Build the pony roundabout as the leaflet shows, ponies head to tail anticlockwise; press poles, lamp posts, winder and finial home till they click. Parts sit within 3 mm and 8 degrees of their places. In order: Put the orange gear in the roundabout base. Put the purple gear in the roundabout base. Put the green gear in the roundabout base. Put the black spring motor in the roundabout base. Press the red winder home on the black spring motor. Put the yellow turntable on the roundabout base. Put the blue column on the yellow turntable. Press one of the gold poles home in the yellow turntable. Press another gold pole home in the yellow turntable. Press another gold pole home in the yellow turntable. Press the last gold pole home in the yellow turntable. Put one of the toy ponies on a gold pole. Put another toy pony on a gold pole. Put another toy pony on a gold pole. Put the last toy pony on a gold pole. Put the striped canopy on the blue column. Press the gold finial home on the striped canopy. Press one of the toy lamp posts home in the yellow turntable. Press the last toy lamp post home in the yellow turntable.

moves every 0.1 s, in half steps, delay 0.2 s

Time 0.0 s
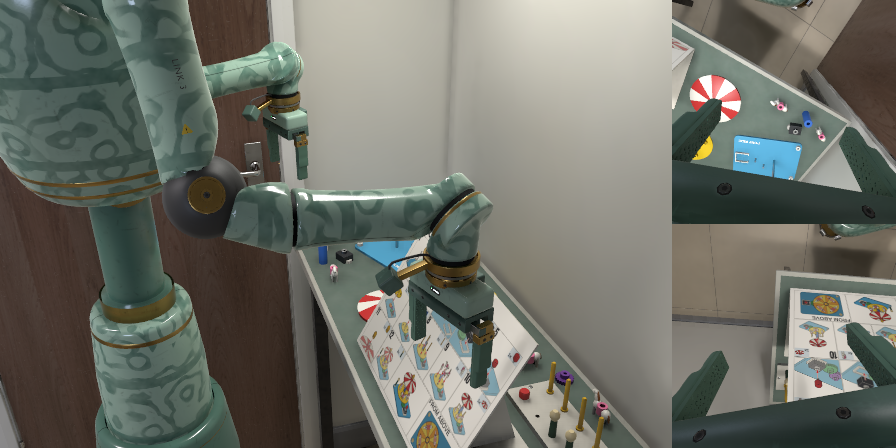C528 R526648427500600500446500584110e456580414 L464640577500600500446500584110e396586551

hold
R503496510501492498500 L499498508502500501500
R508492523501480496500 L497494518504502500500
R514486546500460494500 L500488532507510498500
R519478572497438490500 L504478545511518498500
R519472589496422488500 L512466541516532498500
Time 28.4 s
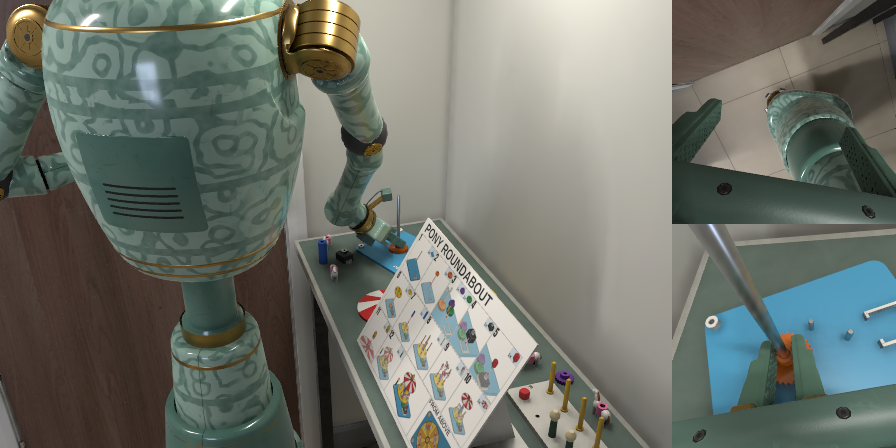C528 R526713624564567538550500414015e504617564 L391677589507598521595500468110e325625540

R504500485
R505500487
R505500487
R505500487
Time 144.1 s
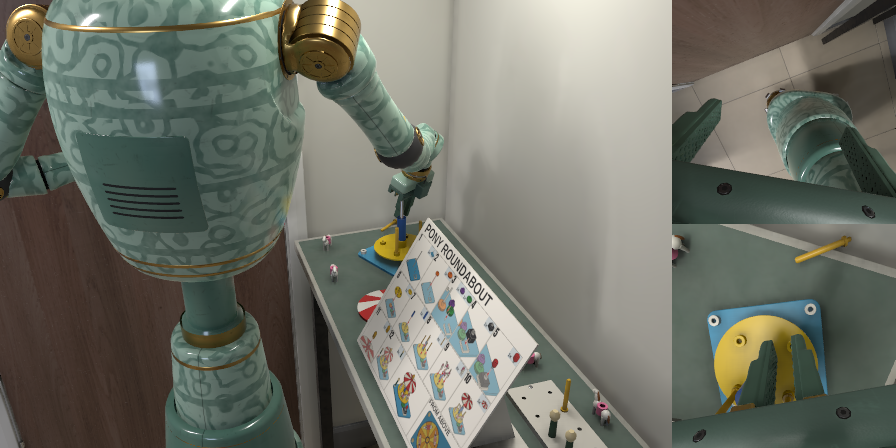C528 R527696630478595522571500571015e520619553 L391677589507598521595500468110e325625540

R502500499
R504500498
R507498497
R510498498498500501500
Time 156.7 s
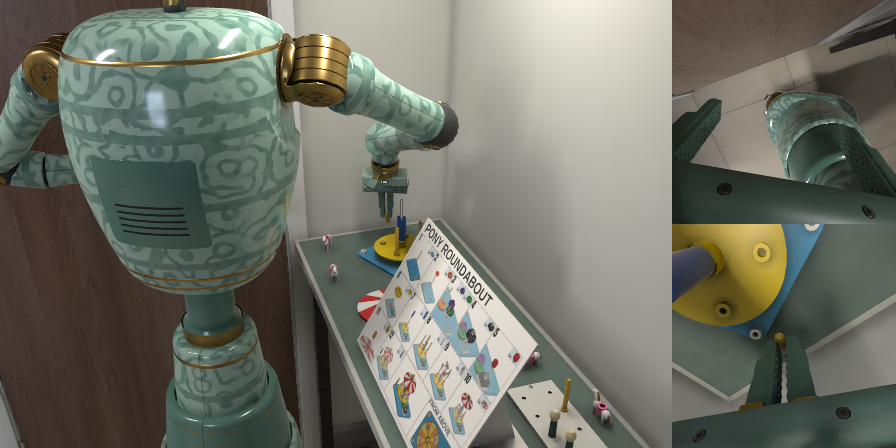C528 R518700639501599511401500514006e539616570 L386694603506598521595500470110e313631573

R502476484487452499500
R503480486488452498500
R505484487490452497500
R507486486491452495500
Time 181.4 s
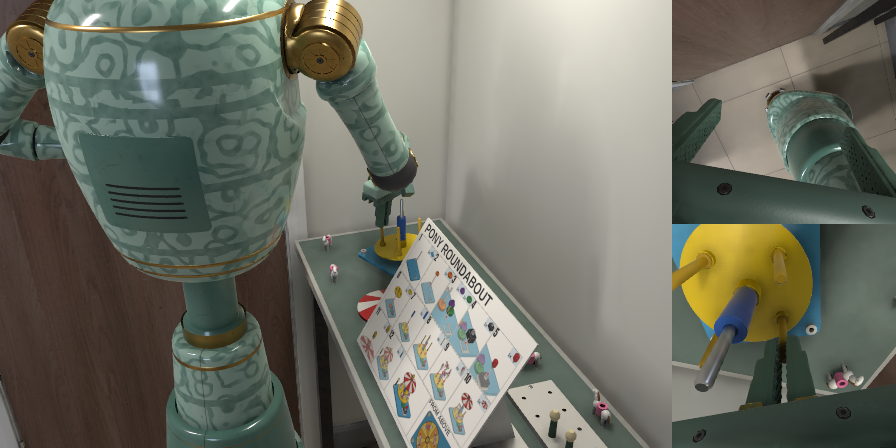C528 R514697620491599511429502429007e516627543 L391677588506598521595500470110e317610565

hold
hold
hold
hold
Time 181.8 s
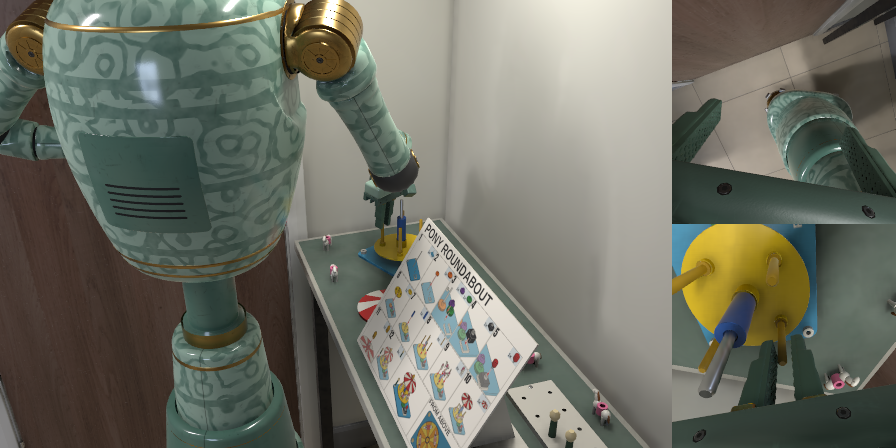C528 R514697619490599510429500429014e517627542 L391677588506598521595500469110e317610565

R499494498
R501484497
R503466497
R504450494499502498500
R499450487496508495500
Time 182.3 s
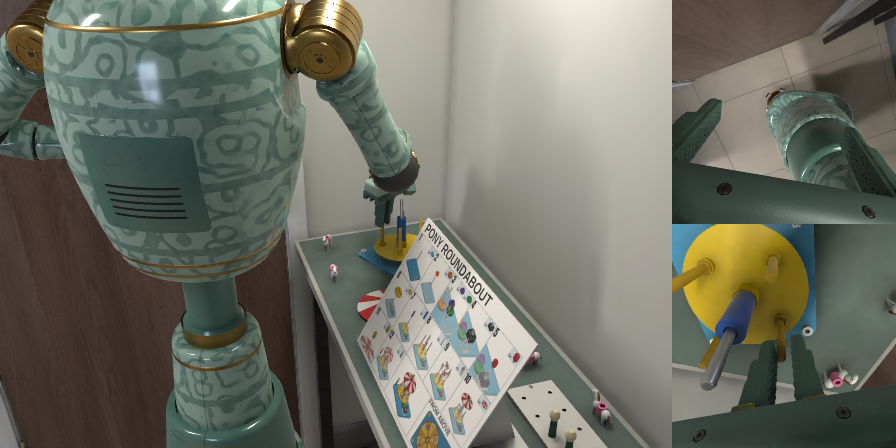C528 R514695619490599510429500429014e517627542 L391677588506598521595500470110e317610565

R491464482490514491503
R477492475481524486500
R465516467475532482507
R451530460473536483500
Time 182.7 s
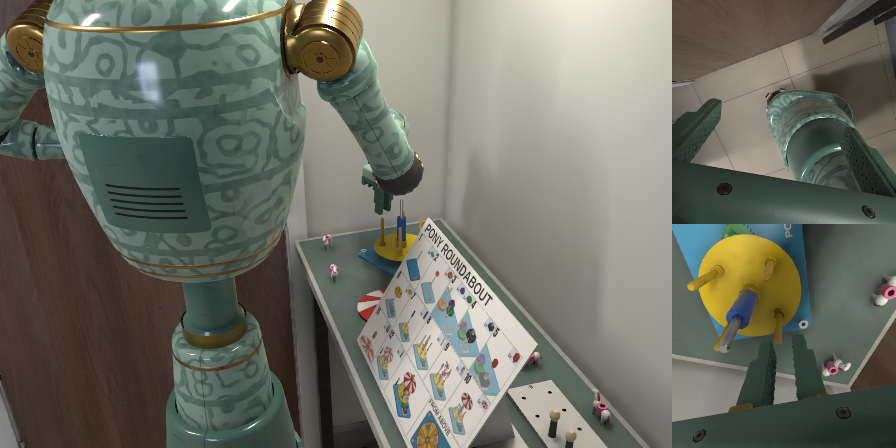C528 R514685616494600507425501434017e518627540 L391677587506598521595500470110e317610565

R439536456475536486508
R431538457478536488500
R426542461478536489503
R425546466477536492500
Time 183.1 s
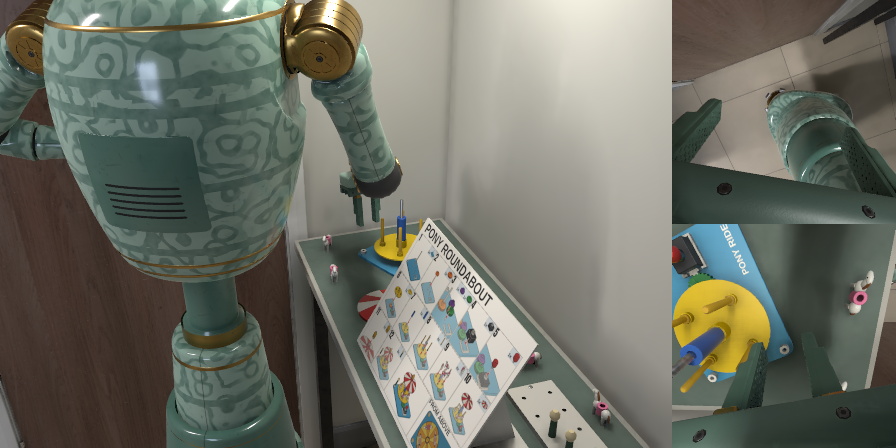C528 R503691608505599488411500455032e507630542 L391677588506598521595500470110e317610565

R431546470478534494500
R450534479486524497500
R469520489493514499500
R487508495
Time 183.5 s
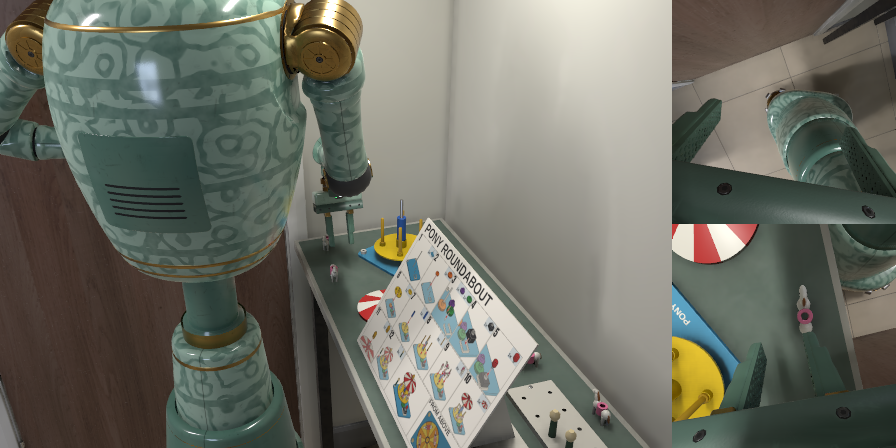C528 R488701600506595470402501481035e494630547 L390677587506598521595500470110e317610565

R497502497498502501500
hold
hold
hold
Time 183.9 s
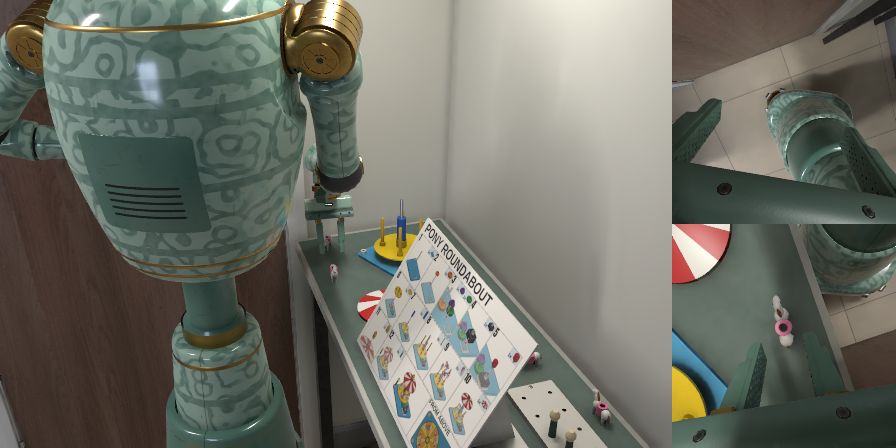C528 R483704599505594466401501488035e491629549 L391677587506598521595500469110e317610565

hold
R501508497
R502518495502500499496
R503530490
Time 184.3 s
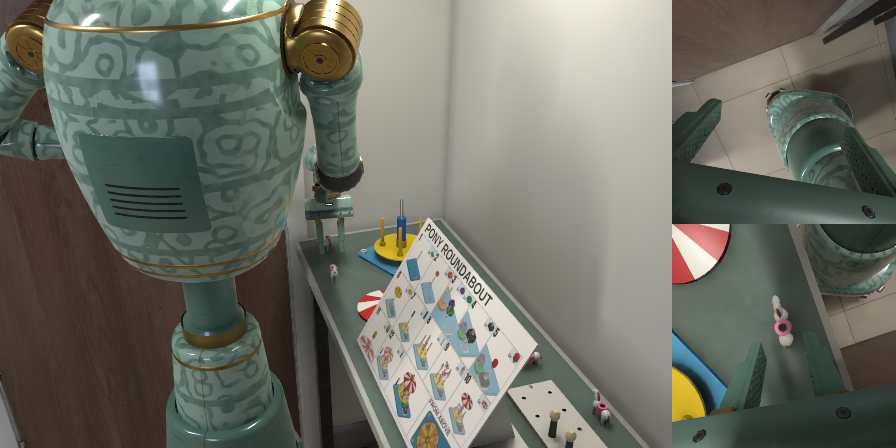C528 R483704599505594466401500488035e491629549 L391677587506598521595500470110e317610565

R503540486501498502492
R503540486
R502534488
R501522491
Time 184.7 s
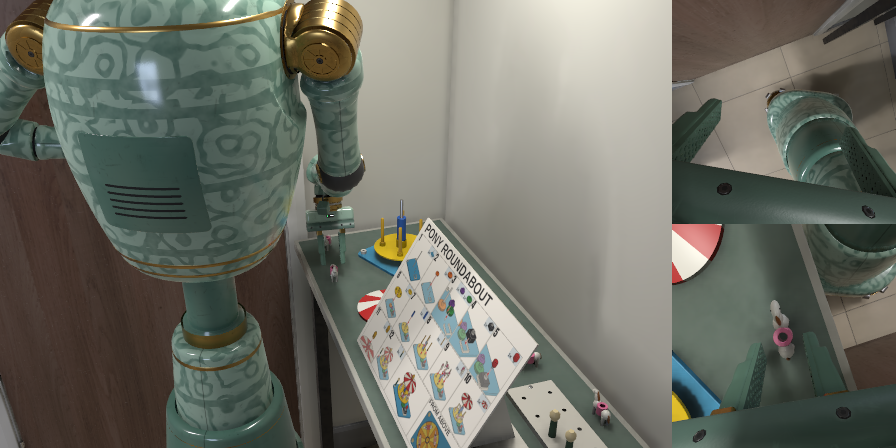C528 R484711596505594466401500487035e491629550 L391677587506598521595500470110e317610565

R500510496
hold
hold
R500500500500500500481
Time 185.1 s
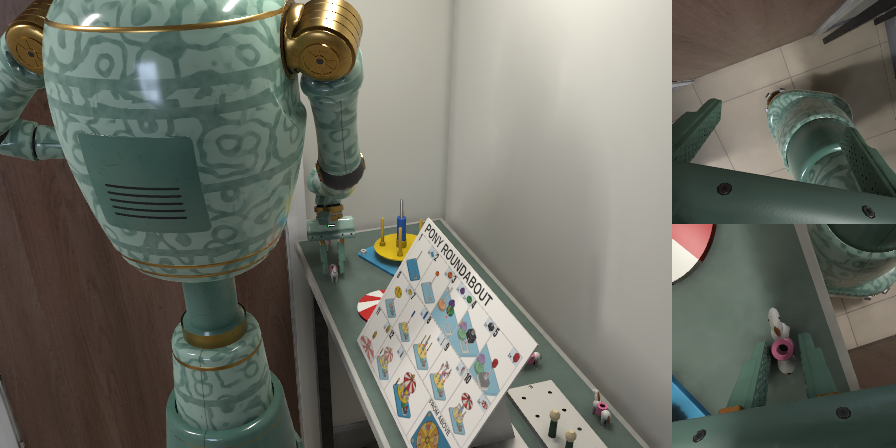C528 R484716595504594466401500487027e491629551 L391677587506598521595500470110e317610565

hold
hold
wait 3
R500492500
R500482500
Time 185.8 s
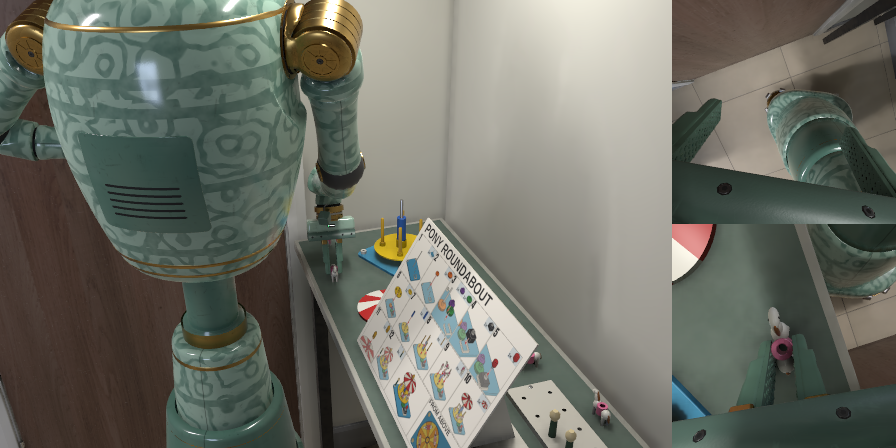C528 R484716595505594466401500487017e491629551 L391677587506598521595500470110e317610565

R509462501500494500500
R520444501500486500500
R540442503500472500500
R558448504500458500500
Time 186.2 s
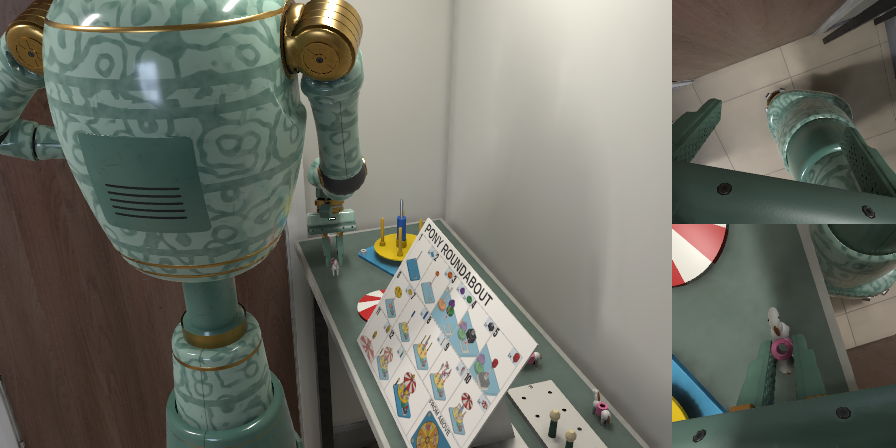C528 R485710595505594467401500483017e492630548 L391677588506598521595500470110e317610565

R564454508500450500500
R567458509500450500500
R567458509500450500500
R564460508500450500500
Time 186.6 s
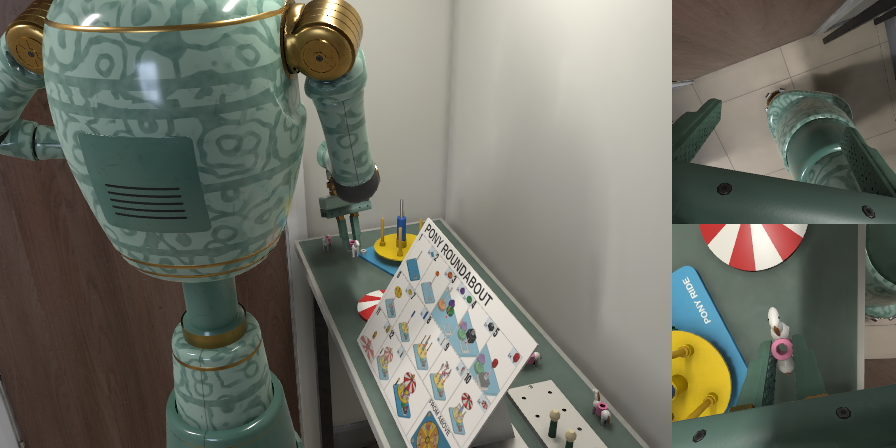C528 R497698597515595471411500453017e498632542 L391677587506598521595500470110e317610565

R562462509500450500500
R560464510500450500500
R559466512500448500500
R557466513500448500500
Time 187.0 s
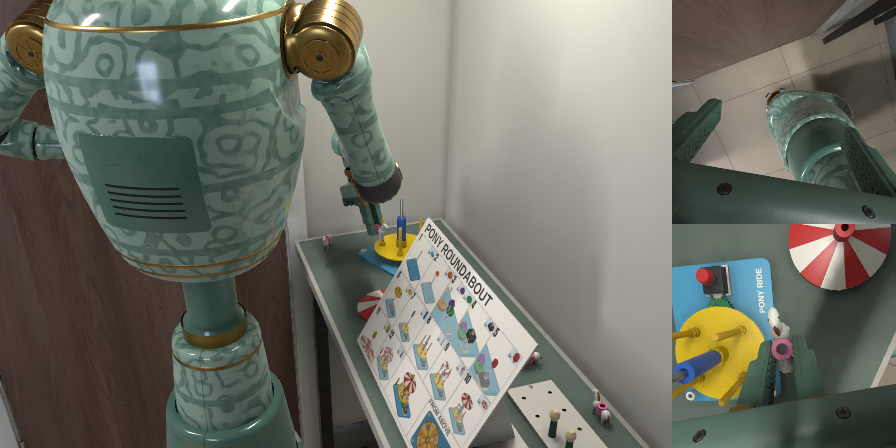C528 R511690599524595479436500424017e509631539 L391677587506598521595500470110e317610565

R553468513500450500500
R549470514499450498500
R548474517499450498500
R544478519500450500500
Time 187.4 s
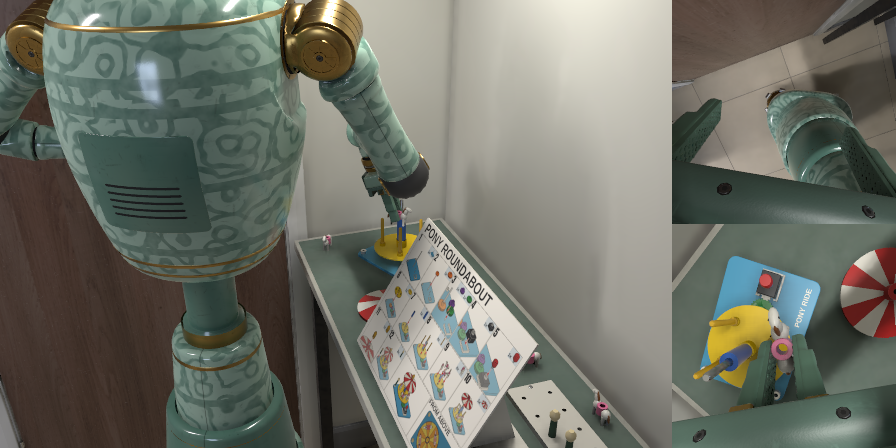C528 R524683601531595490470500405017e521627536 L391677587506598521595500470110e317610565

R543482519500448500500
R541486520500448500500
R535492522501448502500
R531498522501448502500
